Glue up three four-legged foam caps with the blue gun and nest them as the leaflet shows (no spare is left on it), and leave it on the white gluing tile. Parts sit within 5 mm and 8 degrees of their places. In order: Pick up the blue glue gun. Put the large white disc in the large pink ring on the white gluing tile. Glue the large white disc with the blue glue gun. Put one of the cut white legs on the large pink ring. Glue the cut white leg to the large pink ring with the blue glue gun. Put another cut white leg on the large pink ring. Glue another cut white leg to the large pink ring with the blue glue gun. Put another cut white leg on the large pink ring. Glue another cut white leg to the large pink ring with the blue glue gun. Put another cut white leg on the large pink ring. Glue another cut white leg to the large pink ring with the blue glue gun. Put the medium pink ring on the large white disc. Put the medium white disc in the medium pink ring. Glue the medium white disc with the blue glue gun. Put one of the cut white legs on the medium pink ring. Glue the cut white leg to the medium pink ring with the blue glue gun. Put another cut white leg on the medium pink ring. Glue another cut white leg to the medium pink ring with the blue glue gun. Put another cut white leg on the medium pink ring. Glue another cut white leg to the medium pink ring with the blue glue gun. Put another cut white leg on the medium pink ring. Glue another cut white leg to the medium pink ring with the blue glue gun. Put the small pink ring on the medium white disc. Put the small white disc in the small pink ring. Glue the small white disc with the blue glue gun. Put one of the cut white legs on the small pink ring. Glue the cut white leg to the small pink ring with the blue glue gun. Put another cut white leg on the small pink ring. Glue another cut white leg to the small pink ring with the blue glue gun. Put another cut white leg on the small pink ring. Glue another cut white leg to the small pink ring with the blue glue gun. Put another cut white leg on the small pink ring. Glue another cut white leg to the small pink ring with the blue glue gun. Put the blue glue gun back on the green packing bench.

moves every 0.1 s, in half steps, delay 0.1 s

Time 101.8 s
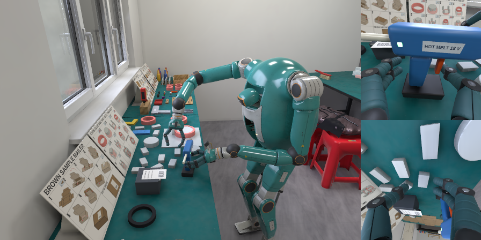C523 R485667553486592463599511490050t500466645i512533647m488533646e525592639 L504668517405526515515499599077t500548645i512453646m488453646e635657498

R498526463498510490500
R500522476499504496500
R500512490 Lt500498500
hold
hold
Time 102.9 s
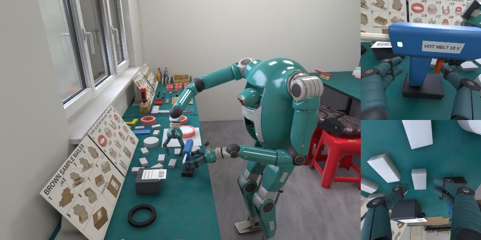C523 R485678544493592461598500481050t500466645i512533647m488533646e525600628 L504668517405526515515499599077t500548646i512453646m488453646e635657497

R499540496502500502500
R499528496
R498514498
Rt500504500i500495500m500496500
R500508500500500500500t500505500
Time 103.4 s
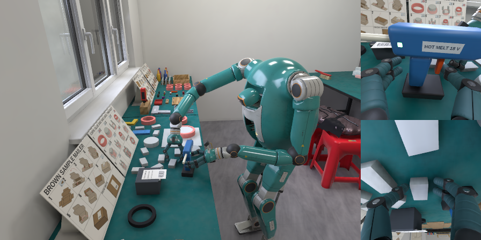C523 R485686543492592462598500481050t500466645i512534646m488533646e527605624 L504668517405526515515500599077t500548645i512453646m488453646e635657498

R500506500t500505500m500495500
Rt500505500m500496500
Rt500505500i500496500m500496500 Lt500497501
Rt500505500i500496500m500496500
Rt500505500m500496500
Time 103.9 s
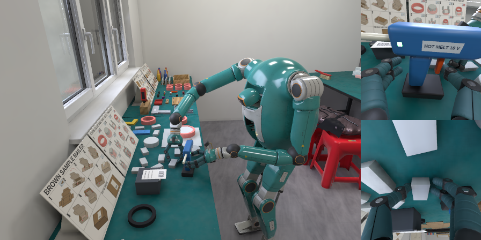C523 R486686543493592462598499481040t500472645i512532646m488528646e527605624 L504668517405526515515499599077t500548645i512453646m488453646e635657498

Rt500505500m500496500
Rt500499500m500501500
Rt500499500
Rt500502499i500500501m500499499
Rt500507498i500497500m500495499
Rt500510497i500494499m500492498
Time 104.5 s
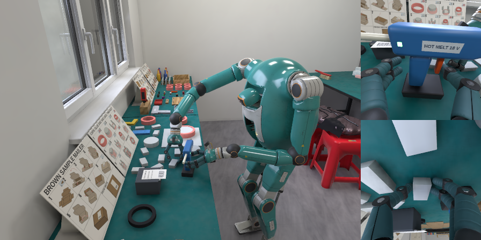C523 R486686543493592462598499481037t500475646i512532646m488527647e527605624 L505668517405526515515499599077t500547646i512453646m488453646e635657498

Rt500510497i500492499m500491498
Rt500508498 Lt500498499
Rm500490498
hold
Lt500498500
hold
R496502501
R494480501
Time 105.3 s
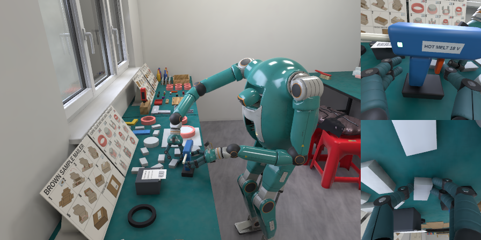C523 R486686543493592462598500481033t500479645i512530646m488526646e527605624 L504668517405526515515499599077t500548645i512453646m488453646e635657498

R487454504e490468511
R465428507502500502500t500507498i500497500m500492498e486454502
R449418514508500499500t500505499i500498500m500493499e483448491
R462412535519500497500e482438497
R493406556529500494500
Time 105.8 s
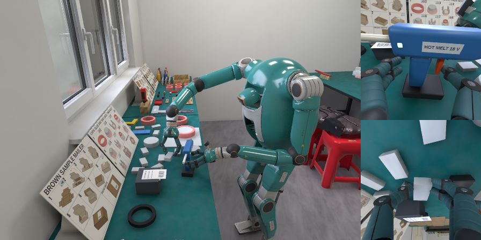C523 R479672545492593464598501481032t500478645i512529646m488526646e524597625 L504668517405526515515500599077t500548645i512453646m488453646e635657498

R530412567535498493500t500506498m500493498
R566434571538498492500t500508497i500497499m500492498
R592454563536498491500i500496499
R606472551531500493500t500509497m500491498e500458526
R607494529525500494500
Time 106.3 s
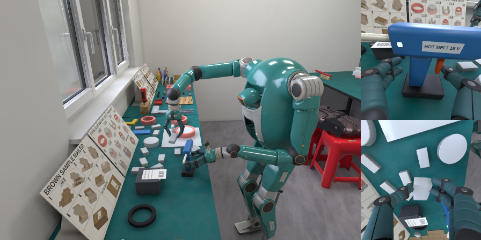C523 R489652562497600493598501482032t500478645i512529646m488526647e522580632 L504668517405526515515499599077t500548645i512453646m488453646e635657498

R598506509515500494500 Lt500497501
R578516496
R552516492502500498500
R527510494t500507498i500497500m500492498 Lt500497500
Rt500505499i500498500m500493498
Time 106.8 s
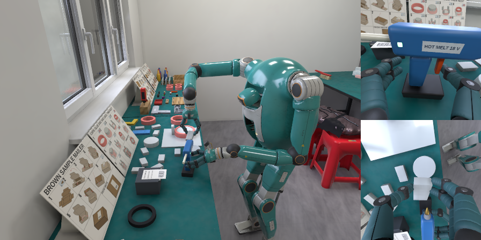C523 R511653565500600505598501482032t500478645i512529646m488526647e522578634 L504668517405526515515499599077t500547646i512453646m488453646e635657498

R502500500500500498500
R500500500
R500500498500498498500t500506498
R499498494499494496500
R498496490497488493500
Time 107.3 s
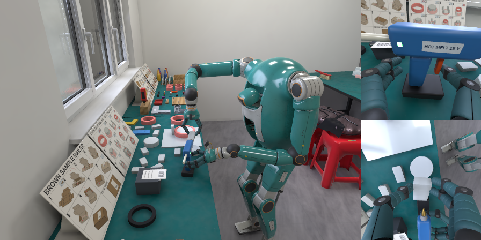C523 R512653565501600505599500483033t500477646i512529646m488525647e522578634 L504668517405526515515499599077t500547646i512453646m488453646e635657497

R498496486497486493500
R498498484497486493500 Lt500498499
R497498479499490496500
R495500479
R498500486
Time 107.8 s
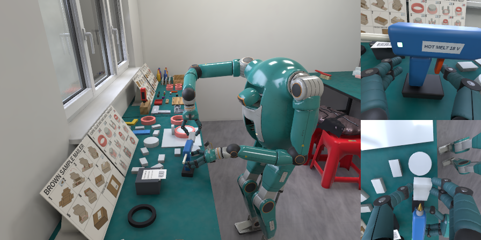C523 R512653561506600503600494494033t500478645i512529646m488526647e521579631 L504668517405526515515499599077t500547645i512453646m488453646e635657498

hold
hold
Lt500499500i500505500m500505500
hold
Li500505500m500505500
Lt500499500i500505500m500505500
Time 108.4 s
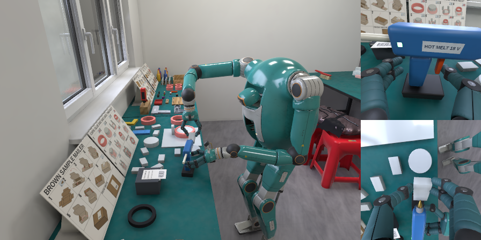C523 R511653559506600503600494494033t500478645i512529646m488526647e521579629 L504668517405526515515499599075t500548645i512456646m488457646e635657498

Li500505500m500505500
Li500505500m500505500
Li500505500m500505500
Li500505500m500505500
Li500505500m500505500
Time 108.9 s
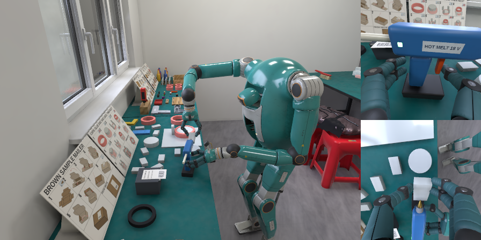C523 R511653559506600503600494494033t500478645i512529646m488526647e521579629 L504668517405526515515499599069t500549645i512462646m488462646e635657498

Li500505500m500505500
Li500505500m500505500
Li500505500m500505500
Li500505500m500505500
Li500505500m500499500
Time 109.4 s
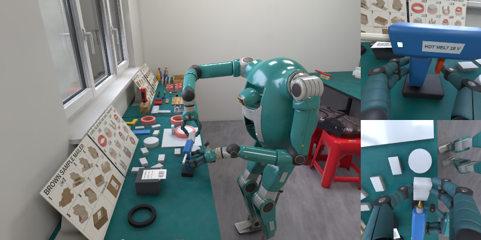C523 R511653559506600503600494494033t500478645i512529646m488526647e521579629 L504668517405526515515499599062t500549645i512469647m488469647e635657498

Li500505500m500499500
Lt500497501i500501500m500501500
Lt500486500i500507498m500510498
Lt500475498i500515496m500517496
Lt500469494i500521493m500522493
Lt500476495i500521493m500522493
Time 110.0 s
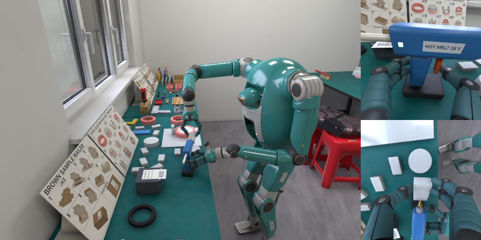C523 R511653559506600503600494494033t500478645i512529646m488526647e521579629 L504668516405526515515499599055t500544646i512473647m488471647e635657497

Lt500475493i500525491m500526492
Li500525492
hold
Lt500480496i500518495m500519495
Lt500493499i500506498m500506498
Lt500501500i500499500m500499500
Lt500502500i500498500m500498500
Lt500502500i500497500m500497500
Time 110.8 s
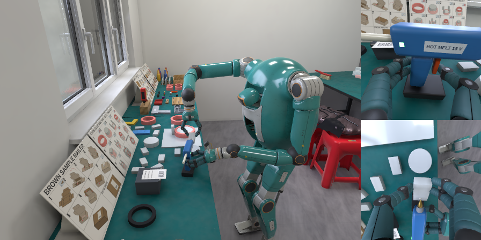C523 R511653559506600503600494494033t500478645i512529646m488526647e521579629 L504668516405526515515500599052t500542645i512474647m488472647e635657498

Lt500501500i500497499m500497499
Lt500508500i500481499m500483499
Lt500510500i500477499m500480499
Lt500509500i500483500m500485500
Lt500503500i500494500m500495500
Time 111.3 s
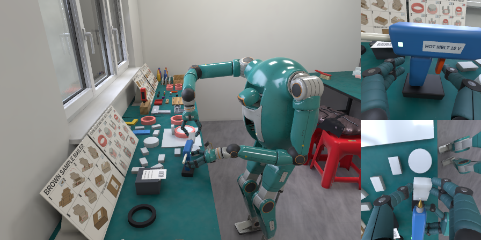C523 R511653559506600503600494494033t500478645i512529646m488526647e521579629 L504668517405526515515499599080t500553645i512455646m488455646e635657498

Lt500497500
Lt500493500
R499500504 Li500501500
R504500525498498500500 Lt500496500
R509500550498500500500 Lt500497500
R507500562494512499500e512490569
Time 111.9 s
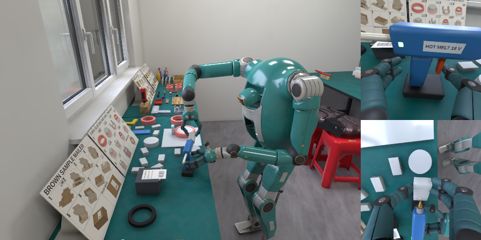C523 R512653561506600503600494495033t500478645i512529646m488526647e521579632 L504668517405526515515499599080t500550645i512453646m488453646e635657498

R503502561490526500500 Lt500497500
R498504550486540500500 Lt500497500
R496504540482552497500
R495506536479562493500 Lt500497500
R492506537477570490500
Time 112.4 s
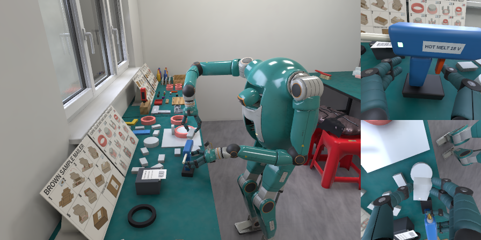C523 R512653575505599491594492468033t500478645i512529646m488526647e526578651 L504668517405526515515499599079t500549645i512453646m488453646e635657497

R490508539474574486500 Lt500496500
R492508539472576482500e545500574
R492508539471576477500e548498568
R490510539470576473500e549500562
R488510537469574467500
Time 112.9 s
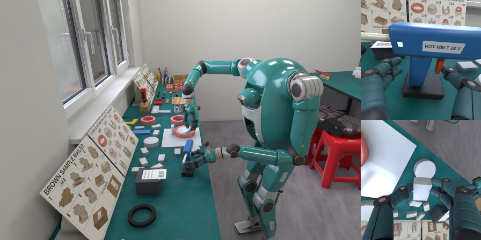C523 R510655584504593465551468420033t500478645i512529646m488526647e538579671 L504668517405526515515499599078t500548645i512453646m488453646e635657498

R490512537469572463500i500497499m500492498
R488512537470568461500t500507498i500496499
R488514537470566457500t500508498i500495499m500491498
R489514535469564453500i500496499 Lt500497501
R491514535467560450500t500509498i500495499m500490498
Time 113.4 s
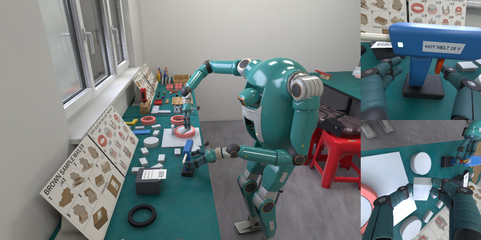C523 R507658593502580441485442420032t500478645i512529646m488525647e549581683 L504668517405526515515499599078t500548645i512453646m488453646e635657498

R491518535468558446500
R489518533468552444500
R489520531468546444500
R492520527470540447500e531560507 Lt500497500
R492518523475534454500e532566503
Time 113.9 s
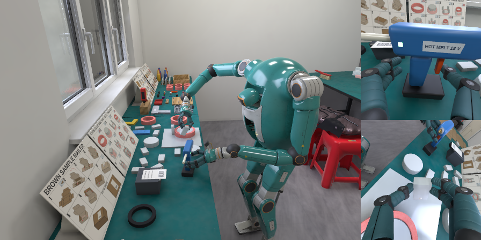C523 R504661602499560420423449463032t500478646i512529646m488525647e558590688 L504668517405526515516499599077t500548646i512453646m488453646e635657497

R495518521478526458500e529562498
R493518519481520465500t500506498i500498500m500493498e521552493
R495524519484516471500e518548491 Lt500497499
R495528517491510482500e514542488
R496534516496506489500i500497499e510540487
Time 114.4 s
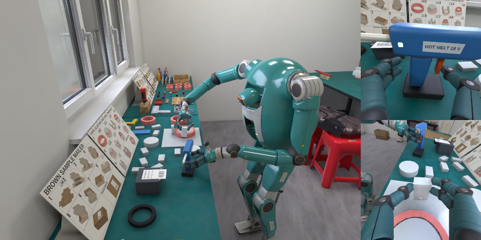C523 R502666608496542409402482496032t500478646i512529646m488525647e564605687 L504668517405526515516499599077t500547646i512453646m488453646e635657497

R496520510e505524491
R499508504
hold
hold
R503510505
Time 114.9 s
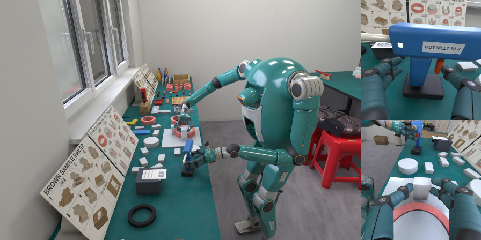C523 R502671610496540409401487499032t500478646i512529646m488525647e566611685 L504668517405526515515499599077t500547645i512453646m488453646e635657498

R507516509
R508518511502498500500e510516498
R504512511e510516498
R502508510e509512497
R500504510e506508499
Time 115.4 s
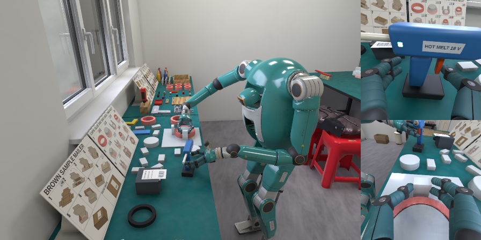C523 R503674613497541409401486498032t500478646i512529646m488525647e568614685 L504668517405526515515499599077t500547645i512453646m488453646e635657498

Re506508499
hold
Rt500507498m500492498 Lt500498500
Rt500508498i500496500m500491498
Rt500509497i500495499m500490497 Lt500498501
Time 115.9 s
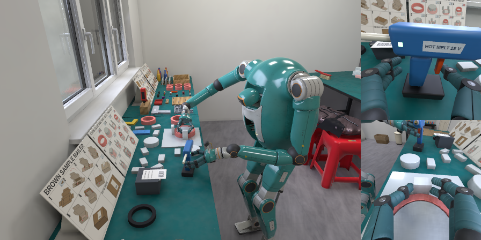C523 R503674614497541409401486498032t500478646i512529646m488525647e569615684 L504668517405526515515499599077t500547645i512453646m488453646e635657498

hold
hold
R500502502
hold
Lt500497500
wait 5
Lt500497499
hold
R500502502
hold
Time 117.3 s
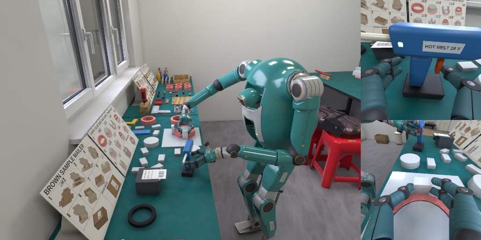C523 R503675614497541409401486498032t500478646i512529646m488525647e569615684 L504668517405526515515499599077t500548645i512453646m488453646e635657497

hold
hold
R501502496
R499502494
R499502494
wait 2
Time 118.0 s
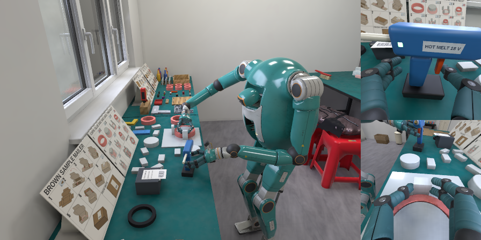C523 R503675613497541409401487498032t500478646i512529646m488525646e569615684 L504668517405526515515499599078t500548645i512453646m488453646e635657498

Lt500497500
R501500496
R502498490 Lt500497501
R502498490
Rt500506498i500498500m500492498
R498500498
hold
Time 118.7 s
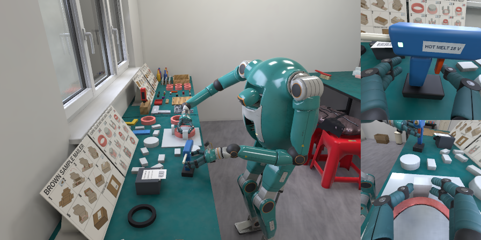C523 R504674612497541409401486497032t500478646i512529646m488525646e569615684 L504668517405526515515499599077t500547646i512453646m488453646e635657498

hold
R499498504
R497498508
R498500510
R499500508
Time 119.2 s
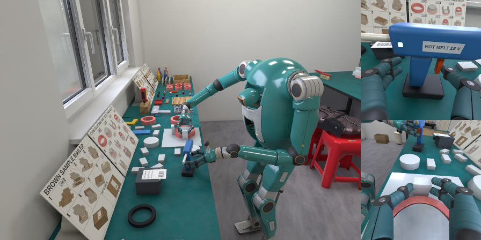C523 R503674613497541409401486498033t500478646i512529646m488525646e568615684 L504668517405526515515499599077t500547646i512453646m488453646e635657497

hold
R500500502 Lt500497499
hold
Lt500498499
hold
hold
Lt500497500
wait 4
R500500502 Lt500497501
hold
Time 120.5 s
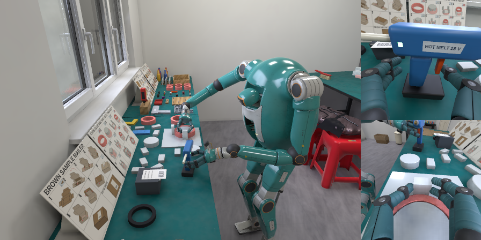C523 R503674614497541409401486498033t500478646i512529646m488525646e569615684 L504668517405526515515499599078t500548645i512453646m488453646e635657498

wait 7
Lt500497500
hold
hold
hold
hold
hold
hold
Lt500497499
hold
hold
R501500496
R501500494
R501500494
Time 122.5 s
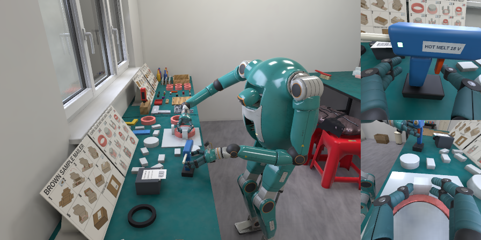C523 R503674614497541409401486498033t500478646i512529646m488525646e569615684 L504668517405526515515499599077t500547645i512453646m488453646e635657498

Lt500497500
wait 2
Rt500503499i500499500m500496499
Rt500501500i500499500m500499500 Lt500497501
Rt500499500i500502500m500502500
Rt500497500i500503500m500503500
Rt500496500i500505500m500504500
